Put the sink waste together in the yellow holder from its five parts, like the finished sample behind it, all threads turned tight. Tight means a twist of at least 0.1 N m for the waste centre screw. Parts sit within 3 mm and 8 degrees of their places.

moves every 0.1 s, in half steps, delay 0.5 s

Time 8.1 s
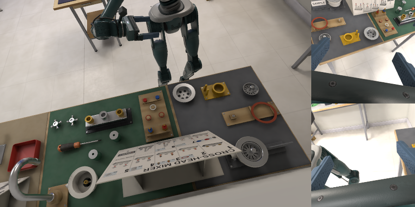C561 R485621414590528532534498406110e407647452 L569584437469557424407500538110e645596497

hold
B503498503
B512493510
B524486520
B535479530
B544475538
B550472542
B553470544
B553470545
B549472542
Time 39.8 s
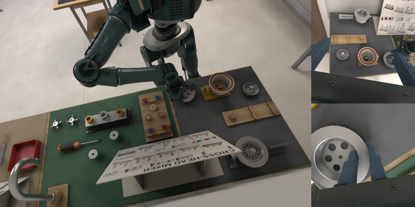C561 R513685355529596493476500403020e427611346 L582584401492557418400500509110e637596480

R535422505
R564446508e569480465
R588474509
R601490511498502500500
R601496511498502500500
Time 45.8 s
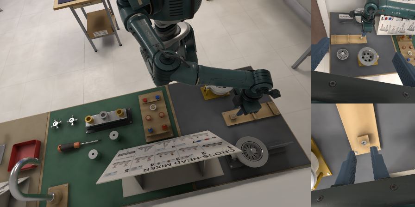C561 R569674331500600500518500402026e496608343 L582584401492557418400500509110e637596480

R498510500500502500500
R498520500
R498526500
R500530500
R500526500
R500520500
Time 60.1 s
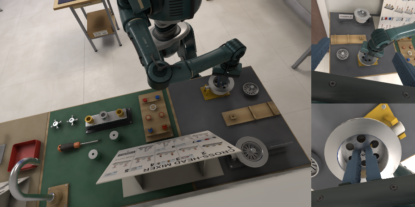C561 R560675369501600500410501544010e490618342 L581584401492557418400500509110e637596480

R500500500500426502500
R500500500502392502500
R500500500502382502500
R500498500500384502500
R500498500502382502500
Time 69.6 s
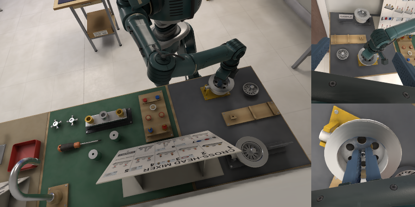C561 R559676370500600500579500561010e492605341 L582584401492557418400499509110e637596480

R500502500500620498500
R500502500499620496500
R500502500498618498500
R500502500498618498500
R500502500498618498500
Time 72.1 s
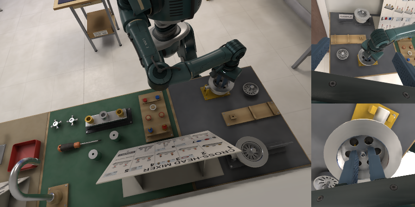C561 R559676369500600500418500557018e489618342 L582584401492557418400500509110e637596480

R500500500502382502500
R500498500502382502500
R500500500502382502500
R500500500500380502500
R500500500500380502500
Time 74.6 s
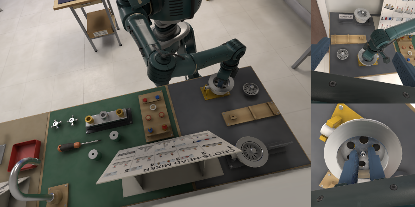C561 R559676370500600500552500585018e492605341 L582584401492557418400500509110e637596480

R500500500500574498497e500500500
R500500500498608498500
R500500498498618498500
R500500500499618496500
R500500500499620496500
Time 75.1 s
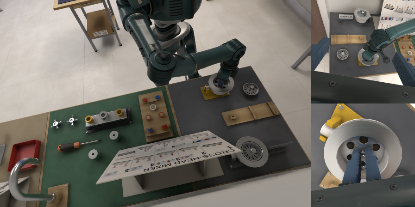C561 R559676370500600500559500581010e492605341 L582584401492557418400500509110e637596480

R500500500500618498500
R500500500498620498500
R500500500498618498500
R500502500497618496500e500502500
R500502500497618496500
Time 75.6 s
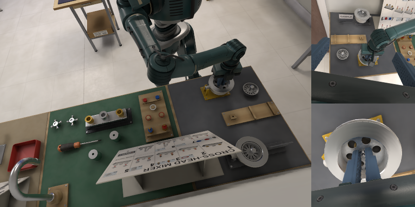C561 R559676369500600500599500488010e491607341 L581584401492557418400500509110e637596480

R500500500500620498500
R500500500500620498500
R500502500498620498500
R500502500497618496500
R500502500497618496500
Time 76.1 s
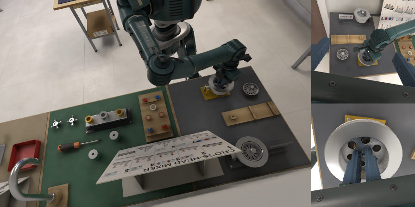C561 R559676369500600500532500405010e491609341 L582584401492557418400500509110e637596480

R500502500498618498500
R500502502500618498500
R500502502500618498500
R498502502498618498500
R498502500498618498500
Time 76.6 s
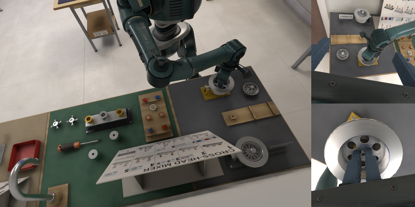C561 R559676369501600500428500430010e490612341 L581584401492557418400500509110e637596480

R500502500500620498500
R500502500500592498509
R500502500500544500500
R500502502500510500500
hold
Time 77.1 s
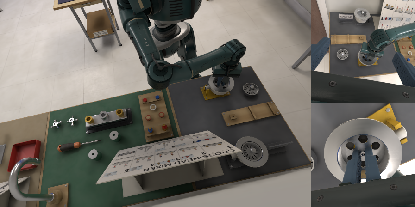C561 R559676369500600499406501534010e490617342 L582584401492557418400499509110e637596480

R500500500500472500500
R500500500500424502500
R500498498500392502500
R500498498502382502500
R500500500502382502500
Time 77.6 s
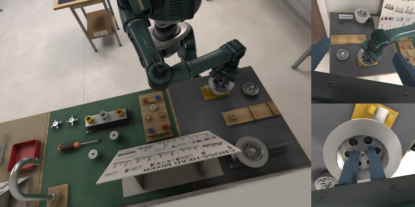C561 R559676369500600500428500570019e489619343 L582584401492557418400499509110e637596480

R500500500502382502500e501478496
R500498500500380502500
R500500500500382502500
R500500500502380502500
R500500500502382502500
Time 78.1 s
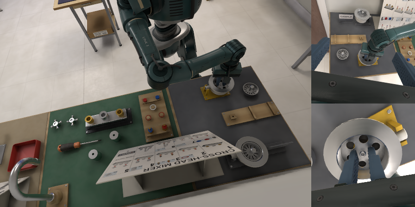C561 R559676369500600500401500485019e490616342 L581584401492557418400500509110e637596480

R500500500500382502500
R500500500500382502500
R502498500501382504500
R500498500501382504500
R500500500502380502500
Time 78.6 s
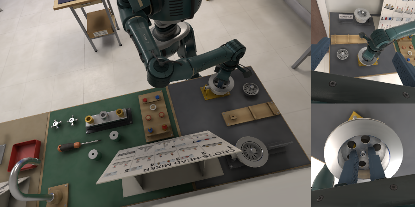C561 R559676369500600500471500404019e490611341 L582584401492557418400500509110e637596480

R500500500502382502500
R500500500503382504500
R500500500501380504500
R500500500500380502500
R500500500502382502500
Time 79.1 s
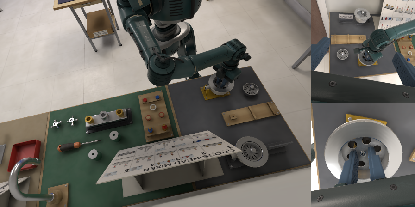C561 R559676369500600500574500432019e491608341 L582584401492557418400499509110e637596480

R500500500503384504500
R500500500501382504500
R500500500500408502500
R500498500500454500500
hold
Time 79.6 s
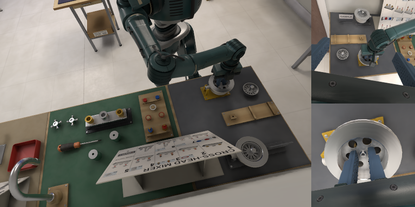C561 R559676370500600500593500537019e492606341 L581584401492557418400500509110e637596480

hold
hold
R500500500500502500490
hold
hold
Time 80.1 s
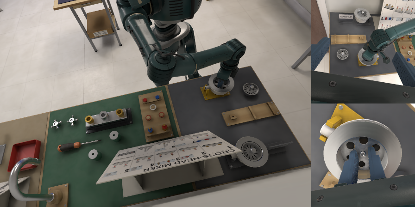C561 R559676370500600499552501586019e492604341 L581584401492557418400500509110e637596480

hold
R500502500500526500500
R500502500500574498500
R500502500500606498500e500500500
R500502500500616498500
R500502500500620498500
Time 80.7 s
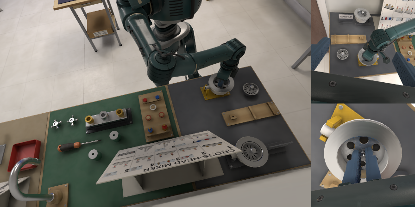C561 R559676370500600499553501585010e492604341 L582584401492557418400500509110e637596480

R500502498499620496500
R500502498497620496500
R500502500498618498500
R500502500500618498500
R500502500500618498500
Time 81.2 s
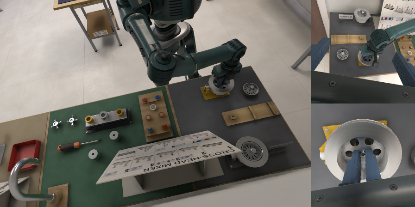C561 R559676370500600500600500510010e492606341 L582584401492557418400500509110e637596480

R498502500498618498500
R498502502498618498500
R498502502498618498500
R500502500499620496500
R500502500499618496500
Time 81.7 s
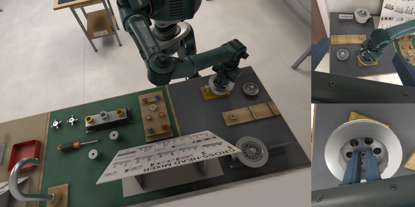C561 R560676369500600500552500415010e491609341 L582584401492557418400500509110e637596480

R500502502498618498500
R500502502498618498500e500508502
R500502502500618498500
R500502500500618498500
R500502500500618498500
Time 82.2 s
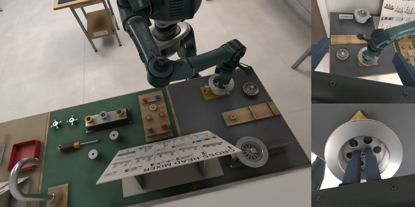C561 R559676369501600500446500416010e490612341 L581584401492557418400500509110e637596480

R500502500498620498500
R500502500498618498500
R500502500500592498509
R500502500500544498500
R500502500
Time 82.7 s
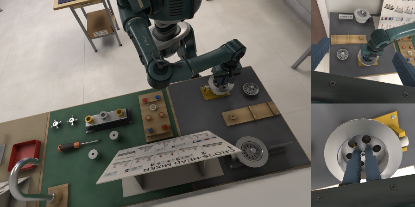C561 R559676369500600500401500512010e490616342 L581584401492557418400500509110e637596480

hold
R500500500500472502500
R500500500500426502500
R500500500502394502500
R500498500502384502500
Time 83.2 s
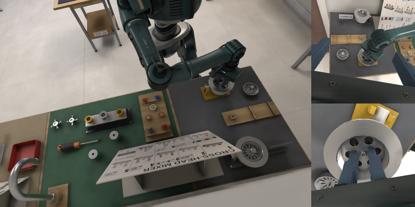C561 R559676369501600499428501570019e489619343 L582584401492557418400499509110e637596480

R502498500502380502500
R500500500502380502500
R500500500500382502500
R500500500500382502500
R500498500502382502500e504480497
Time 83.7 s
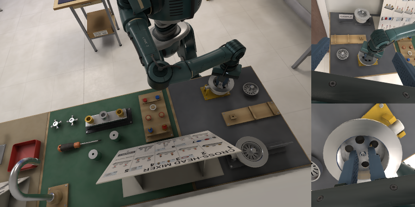C561 R559676369500600500400500508019e490616342 L582584401492557418400500509110e637596480

R500500500502382502500
R500500500500382502500
R500500500500382502500
R502498500503382504500
R500500500503382504500
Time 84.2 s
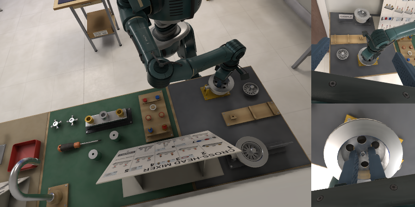C561 R559676369500600500450500413019e490612341 L582584401492557418400500509110e637596480

R500500500502380502500
R500500500502382502500
R500500500500382502500
R500500500500382502500
R500498498502382502500
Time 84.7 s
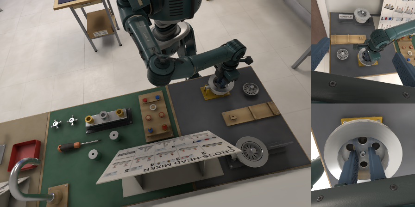C561 R559676370500600500557500418019e491608341 L582584401492557418400499509110e637596480

R500500500503380504500
R500500500501382504500
R500500500500380502500
R500500500500408502500
R500500500500456502500
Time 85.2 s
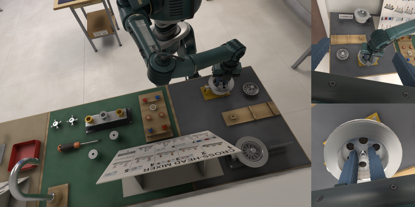C561 R559676370500600500599500515019e492606341 L582584401492557418400499509110e637596480

hold
R500500500500500500500
hold
R500500500500500500482
hold
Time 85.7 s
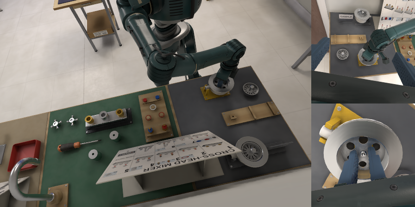C561 R559676370500600499553501585019e492604341 L581584401492557418400500509110e637596480

hold
hold
R500500500500526498500
R500500500500574498500
R500500500500608498500e500502500
R500500500500616498500
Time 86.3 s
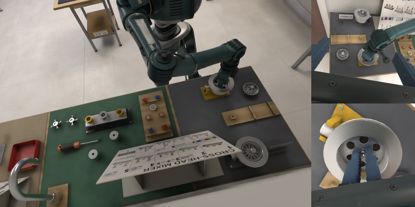C561 R559676370500600499552501585010e492604341 L582584401492557418400500509110e637596480

R500500500497618496500
R500500498497620496500
R500500500499620496500
R500500500500618498500
R500500500498618498500
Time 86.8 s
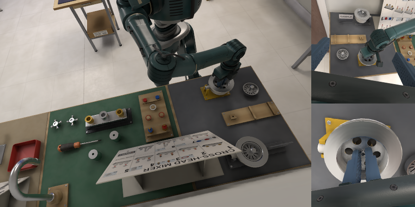C561 R559676370499600500595501532010e492605341 L582584401492557418400500509110e637596480

R500500500497618496500
R500502500497618496500
R500502500500618498500
R500502500498618498500e498506500
R500502500498618498500
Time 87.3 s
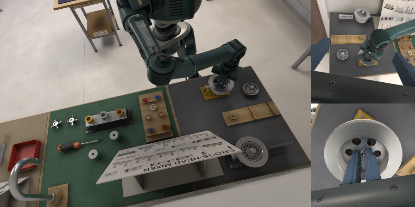C561 R559676369499600500570500428010e491608341 L582584401492557418400499509110e637596480

R500502500498620498500
R500502500498618498500
R500502500498618498500
R500502500498618498500
R498502500498620498500
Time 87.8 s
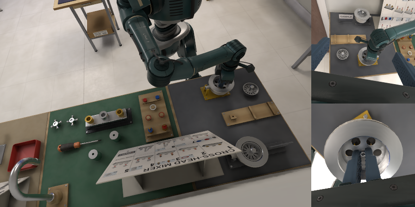C561 R559676369500600500466500406009e491611341 L582584401492557418400499509110e637596480

R498502502498618498500
R500502502498618498500
R500502502500620498500e498512502
R498502502500592498510
R498502502500544498509
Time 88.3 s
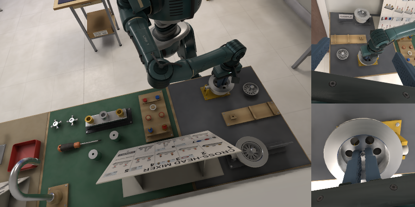C561 R560676369500600500400500490009e490615342 L582584401492557418400499509110e637596480

hold
hold
R502500500500472502500
R502500500500426502500
R500500498502394502500
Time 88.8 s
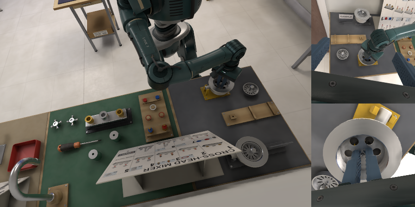C561 R559676369500600500428501569018e489618342 L582584401492557418400499509110e637596480

R500500498502382502500
R500500500502382502500
R500500502500384502500
R500498500500382502500
R500500500502380502500
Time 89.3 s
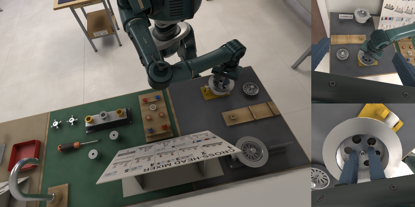C561 R559676369500600500404500529018e490616342 L582584401492557418400499509110e637596480

R500500500502382502500
R500500500500382502500
R500500500500380502500
R500500500503382504500
R500498500502408502500
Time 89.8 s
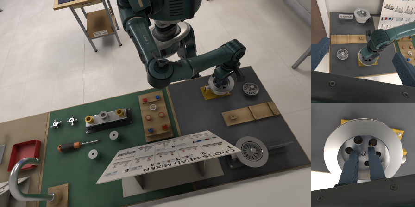C561 R559676369500600500432500427018e490612341 L582584401492557418400500509110e637596480

R500500500500456500500
R500500500500490500500
R500500500
hold
R500500500500500500482
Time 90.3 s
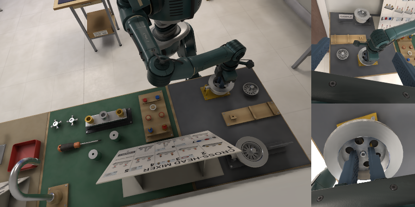C561 R559676369500600500529500404018e491610341 L582584401492557418400499509110e637596480

R500500500
hold
hold
R500500500500518500500
R500500500498550500500
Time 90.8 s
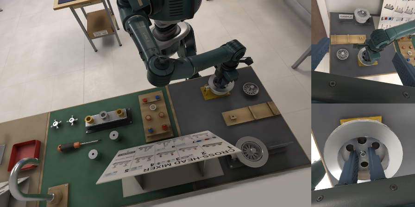C561 R559676369500600500534500406013e491609341 L582584401492557418400500509110e637596480

R500500500498578498500
R500500500500596498500e498506500
R500500502500602498500
R500500502500604498500
R500500502498604498500
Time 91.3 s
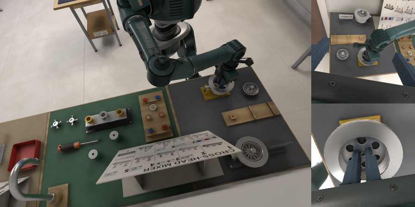C561 R559676369500600500517500401009e491610341 L582584401492557418400499509110e637596480

R500500502498600498500
R500500502500590498500
R500502500500576498500
R500500500500560498500
R500500500500548500500
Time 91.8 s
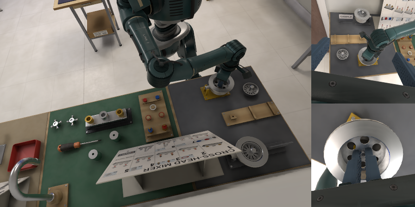C561 R559676369500600500431500428010e490612341 L581584401492557418400500509110e637596480

R500502500500534500500
R500502500498522500500
R500502500498514500500
hold
hold
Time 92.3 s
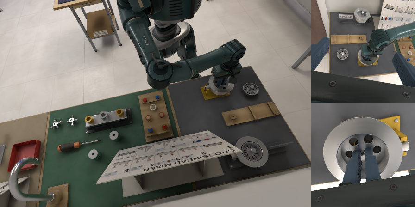C561 R560676369500600500401500486010e490615342 L582584401492557418400499509110e637596480

R498500500502500500515
hold
R500500500500500500500
hold
hold
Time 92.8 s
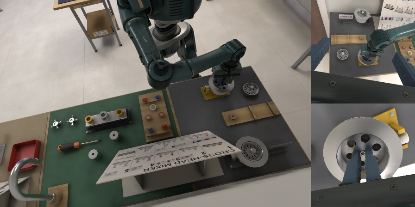C561 R560676369500600499400500498010e490616342 L581584401492557418400500509110e637596480

hold
R500478500
R504454499500498500514
R518442497496486499500e514462498
R534442495491470497500e529456504
R545460493488456498500
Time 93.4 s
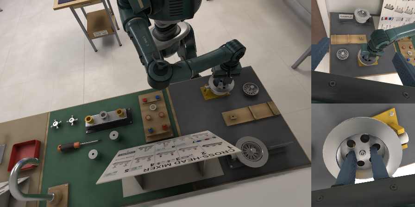C561 R559676369500600500400500498025e490616342 L582584401492557418400499509110e637596480

R553480490483448497500
R557494489483446495500
R559498491483448495500
R559500491485448492500
R562500492486446488500
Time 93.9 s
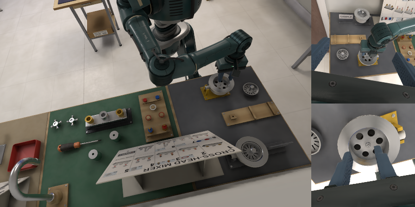C561 R564664369502600495402501482039e495607342 L581584401492557418400500509110e637596480

R562500492488446486500
R560504493490446487500
R556520495490446487500
R548536497490452487500
R530542497495468491500
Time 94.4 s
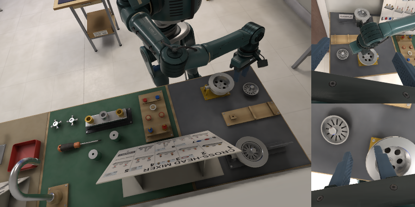C561 R580663366514598484423500436039e504604347 L582584401492557418400500509110e637596480

R512540500497482494500
R502524500
R500510500
hold
hold
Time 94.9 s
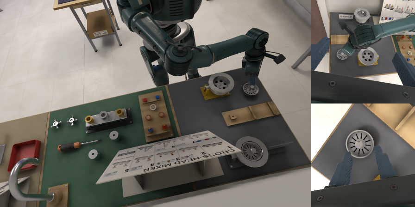C561 R595668365533593486461500408039e506608349 L582584401492557418400500509110e637596480

R505508503
R509518505
R511526504
R509530503
R505532503
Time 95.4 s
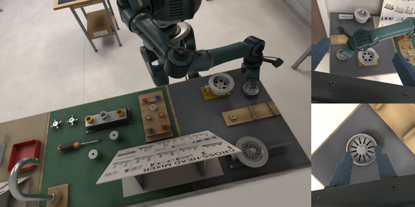C561 R596672365536592487465500406039e506610349 L582584401492557418400500509110e637596480

R500530502
R500526500
R500520498
R500510500
hold
